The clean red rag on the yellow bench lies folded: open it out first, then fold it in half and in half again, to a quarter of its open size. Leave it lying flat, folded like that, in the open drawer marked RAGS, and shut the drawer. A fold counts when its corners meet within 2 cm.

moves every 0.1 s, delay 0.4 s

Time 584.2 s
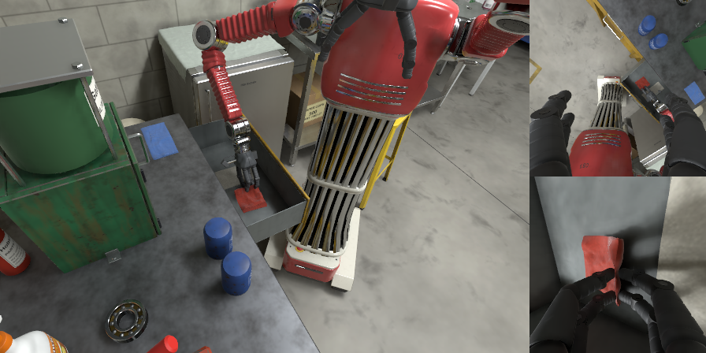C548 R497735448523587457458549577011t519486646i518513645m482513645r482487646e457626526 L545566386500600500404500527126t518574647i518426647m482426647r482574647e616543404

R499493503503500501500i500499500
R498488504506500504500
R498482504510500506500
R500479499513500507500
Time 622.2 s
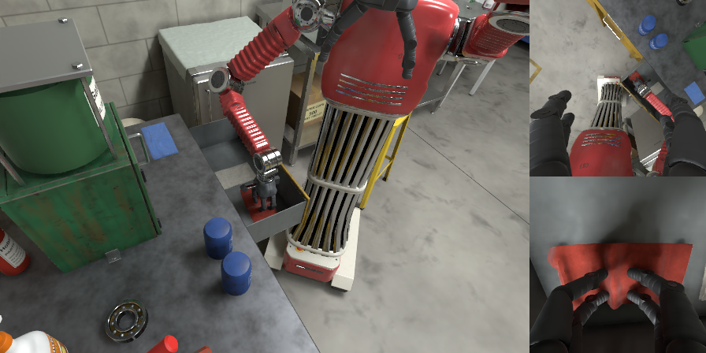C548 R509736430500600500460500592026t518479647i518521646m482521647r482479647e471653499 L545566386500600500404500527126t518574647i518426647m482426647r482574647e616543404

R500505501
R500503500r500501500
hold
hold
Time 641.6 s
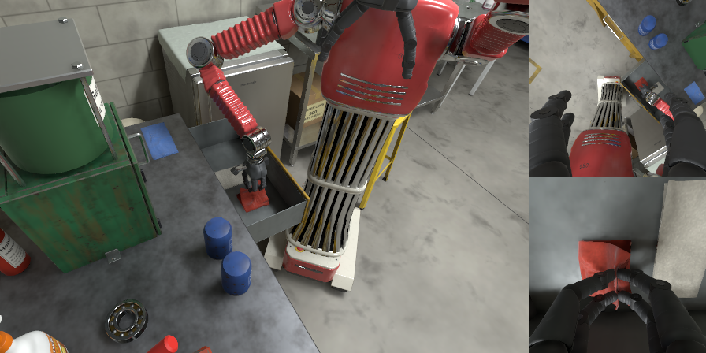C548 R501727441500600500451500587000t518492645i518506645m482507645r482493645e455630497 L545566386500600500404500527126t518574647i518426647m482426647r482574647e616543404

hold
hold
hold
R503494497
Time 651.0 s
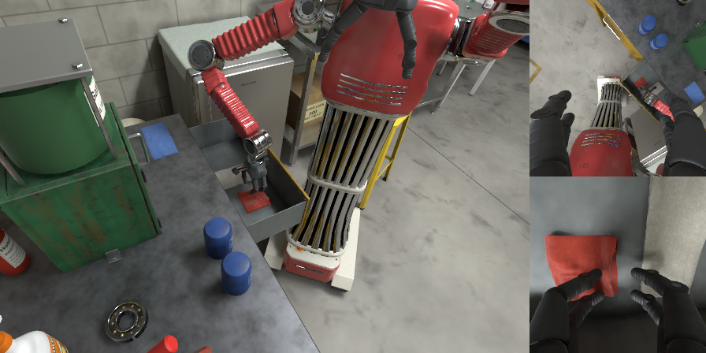C548 R500732450497600505451494587046t518468647i518530647m482530647r482467647e455630500 L545566386500600500404500527126t518574647i518426647m482426647r482574647e616543404

R501497500
hold
hold
R501501499499500500500t500502500i500498500m500498500r500501500
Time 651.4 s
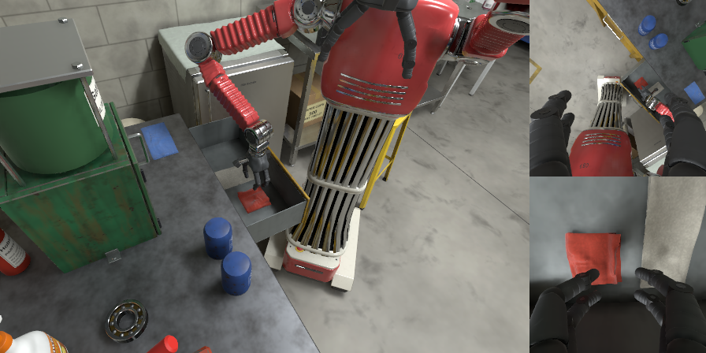C548 R502725449500600500451499587050t518467647i518533647m482533647r482467646e453626502 L545566386500600500404500527126t518574647i518426647m482426647r482574647e616543404

R501502498498500499500t500505500i500494500m500495500r500505500
R501503497496500498500t500508500i500491500m500491500r500508500
R501504495495500497500t500510500i500489500m500489500r500511500
R502505495495500497500t500505500i500494500m500495500r500510500
R502505495495500497500t500505500i500494500m500495500r500505500
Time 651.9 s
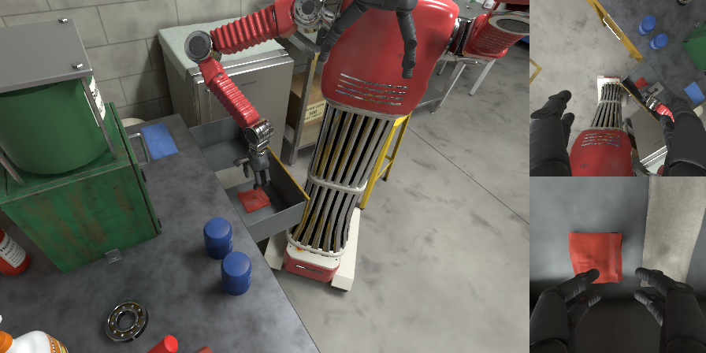C548 R502725448500600499451501587048t518468647i518532647m482532647r482467646e454626502 L545566386500600500404500527126t518574647i518426647m482426647r482574647e616543404

R502505495495500497500t500502500i500499500m500499500r500501500
R501506495495500497500t500507498i500490497m500490497r500507498
R501507497496500498500t500501500i500499500m500499500r500501500
R501507499497500499500t500503499i500496499m500496499r500504499
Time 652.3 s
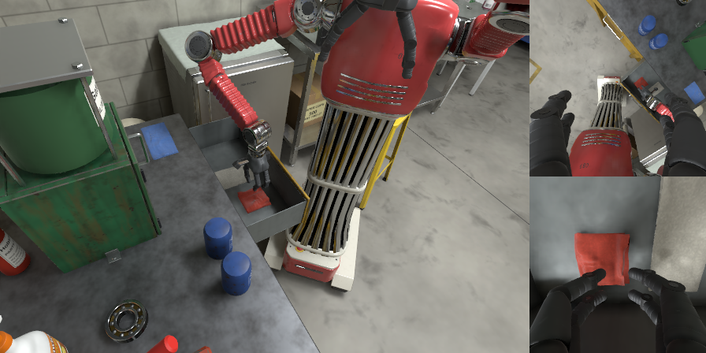C548 R503727446504600493451509587029t518477647i518522647m482523647r482478646e454627504 L545566386500600500404500527126t518574647i518426647m482426647r482574647e616543404

R500507500498500499500t500508498i500490497m500490497r500511497
R500507501t500500501i500502501m500501501r500499501
R500507501
R500506501499500500500
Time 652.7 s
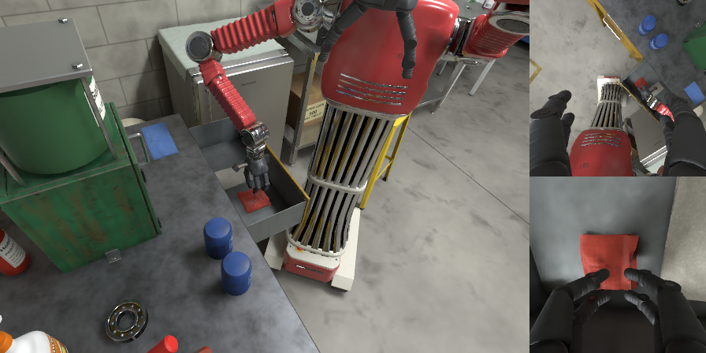C548 R503731444508599486452516586019t518481646i518517646m482518646r482482646e454628505 L545566386500600500404500527126t518574647i518426647m482426647r482574647e616543404

R500505501
R500505501t500499500
R500504500i500501500
R500502500
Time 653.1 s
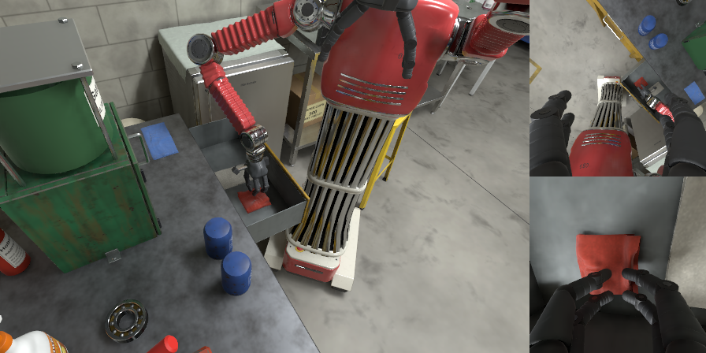C548 R503734444508598485452517586018t518482647i518517646m482517646r482483646e455629505 L545566386500600500404500527126t518574647i518426647m482426647r482574647e616543404

R500501501m500501500
hold
Ri500502500
Rm500502501
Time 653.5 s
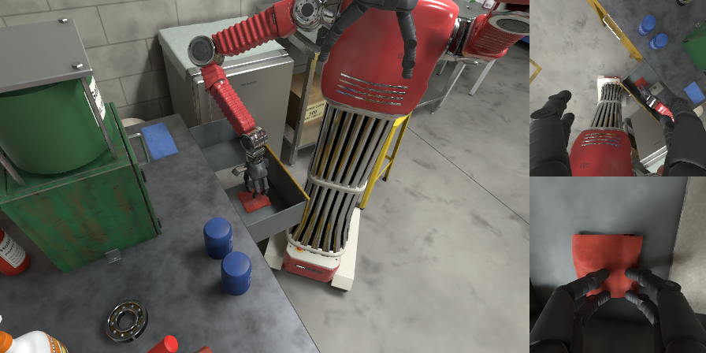C548 R503736444508598484452518586021t518481647i518518647m482518646r482481647e455630504 L545566386500600500404500527126t518574647i518426647m482426647r482574647e616543404

Rm500503501
Ri500502501
hold
Ri500503501m500503501
hold
R500498501501501500500i500503501m500504501
R500494501502501501500
R501488500502500501500i500502501m500503501
R501484500503500502500i500500501m500500501
R501479500506500504500i500499500m500498500
R503478501509500505500i500498499
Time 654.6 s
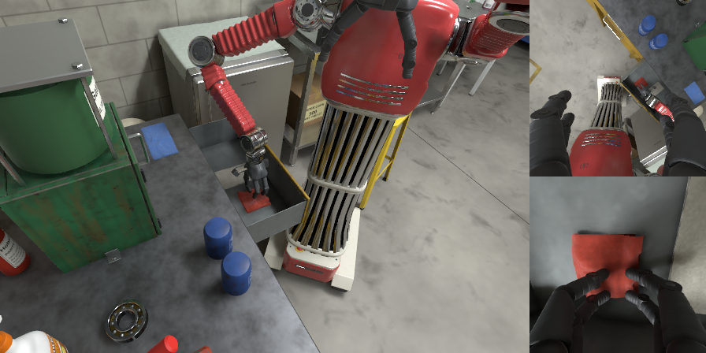C548 R503736444508599485453517587022t518481647i518520647m482520647r482481647e455630504 L545566386500600500404500527126t518574647i518426647m482426647r482574647e616543404

R503480501508500504500
R502485501506500503500
hold
R501497501
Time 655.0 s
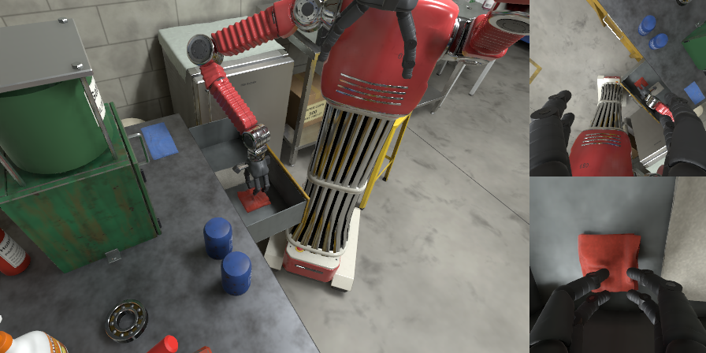C548 R503729444504600493452508587023t518481647i518520647m482520647r482481647e455629502 L545566386500600500404500527126t518574647i518426647m482426647r482574647e616543404

hold
hold
R502491497e499496494
R506480492
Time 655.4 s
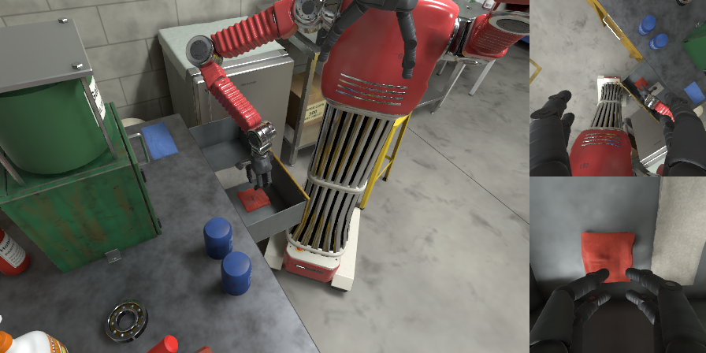C548 R504724445500600500452500588022t518481647i518519646m482520647r482481647e455629500 L545566386500600500404500527126t518574647i518426647m482426647r482574647e616543404

R510467487
R513458484501500500500
R517454484
R521458489
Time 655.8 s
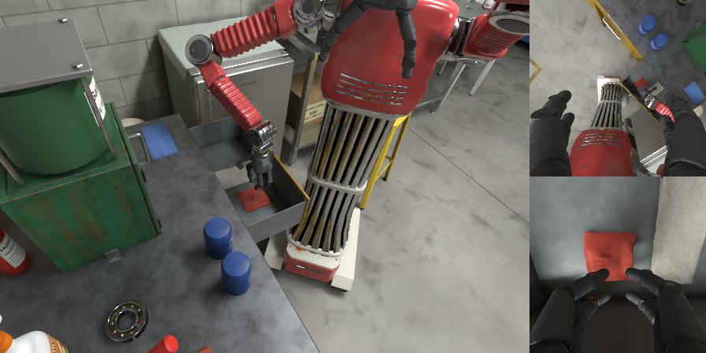C548 R505720443500600500452500588022t518481647i518519646m482520647r482481647e454627498 L545566386500600500404500527126t518574647i518426647m482426647r482574647e616543404

R528465502
R536474514
R541484522
R544493525
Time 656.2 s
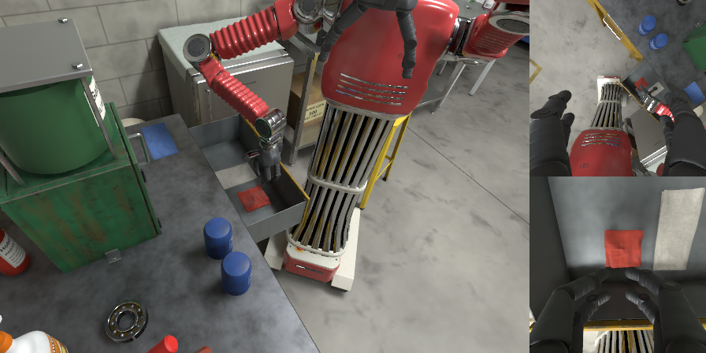C548 R512702437500600500452500588022t518481647i518519646m482520647r482481647e454626492 L545566386500600500404500527126t518574647i518426647m482426647r482574647e616543404

R540506524500500501500
R536518521499500502500
R525530515498500503500
R514537509498500504500e516521499
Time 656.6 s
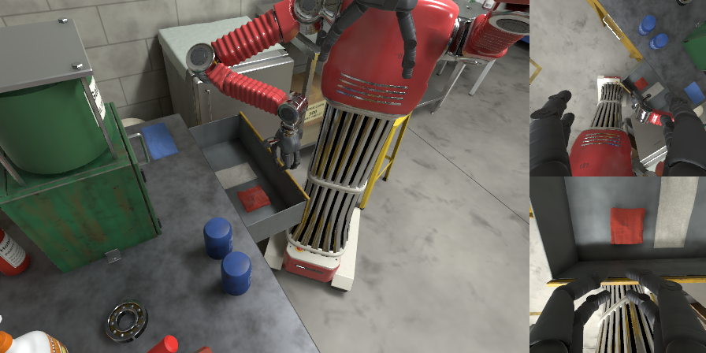C548 R530694444500600500452500588022t518481647i518519646m482520647r482481647e458632485 L545566386500600500404500527126t518574647i518426647m482426647r482574647e616543404

R504535504498499504500
R496527499498499503500
R491515495498500502500
R487506493498500502500
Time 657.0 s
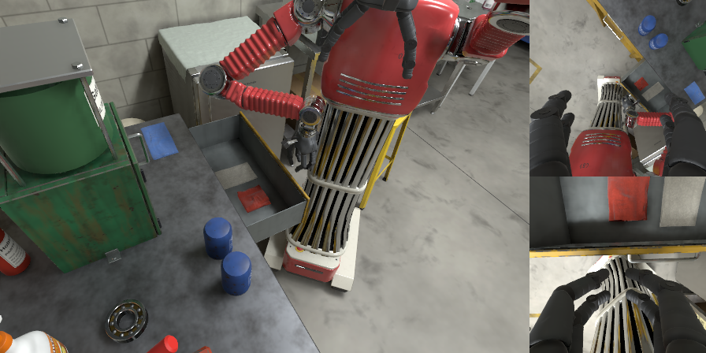C548 R541707451495600498452499588022t518481647i518519646m482520647r482481647e468645482 L545566386500600500404500527126t518574647i518426647m482426647r482574647e616543404

R485501492498500502500
R484500491498500503500
R478500487497500505500
R466500480496501507500
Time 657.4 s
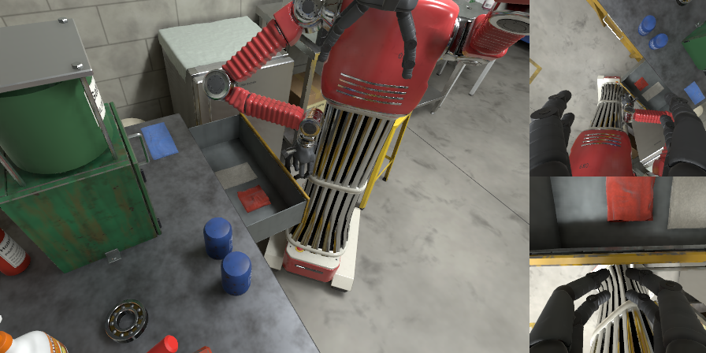C548 R537715449491599495451500587022t518481647i518519646m482520647r482481647e468646483 L545566386500600500404500527126t518574647i518426647m482426647r482574647e616543404

R459499476496500508500
R459499476495500508500i500501501
R458498476495500509500t501500500
R459498477495500509500
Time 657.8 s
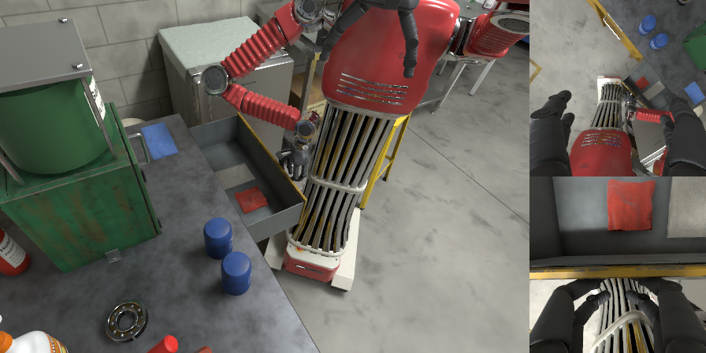C548 R530715445486599492452500588022t518481647i518519646m482520647r482481647e465643484 L545566386500600500404500527126t518574647i518426647m482426647r482574647e616543404

R458498476495500509500
R456499475495500508500
R456499474495500508500t501500499
R457499475495500508500
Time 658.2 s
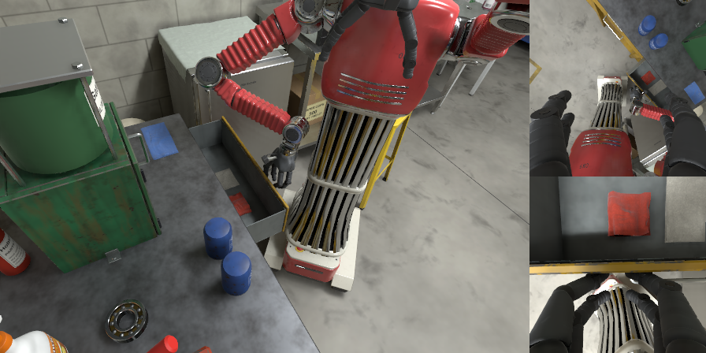C548 R514716436475596487452500588022t518481647i518519647m482520647r482481647e461638486 L545566386500600500404500527126t518574647i518426647m482426647r482574647e616543404

R460499477496500507500
R463499479497500506500
R470498483497500505500
R476498486t500500501
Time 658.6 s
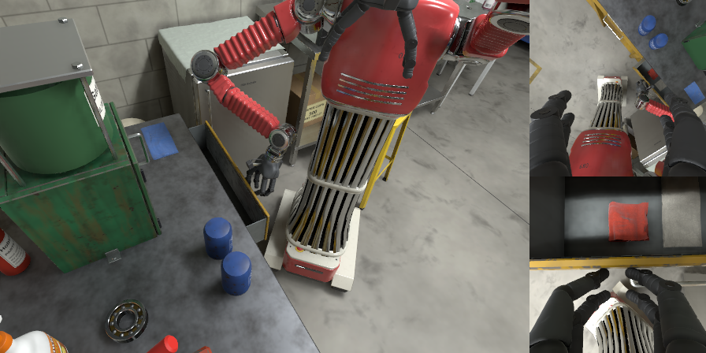C548 R498717427466592482452500588022t519481646i518519647m482520647r482481647e459633487 L545566386500600500404500527126t518574647i518426647m482426647r482574647e616543404

R482498490498500502500e497493498
R486498492
hold
R493498496i500501500
